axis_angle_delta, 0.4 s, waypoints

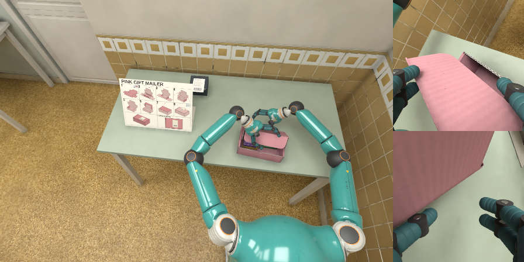R 701 28 84, 12 65 -75, 52 60 60, 51, tips 0 -35 145, 12 33 147, -12 33 147. L 539 -1 159, -29 -76 -58, -39 65 -65, 95, tips 0 56 146, 12 -54 147, -12 -57 147. Base. Camera -15 303 1174, 51 6 -86, 6 -100 -3

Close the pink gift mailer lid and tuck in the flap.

right position: -0.1 0.1 -0.1; rotation: 0.54 0.26 -0.80 0.5; gripper: 5.2; thumb: 0.0 -0.1 0.0; index: 0.0 0.0 0.0; middle: 0.0 0.0 0.0
left position: 0.2 -0.3 -2.6; rotation: 0.77 -0.55 -0.33 7.8; gripper: 7.6; thumb: 0.0 -0.4 0.0; index: 0.0 0.6 0.1; middle: 0.0 0.4 0.0
base: 0.0 0.0 0.0
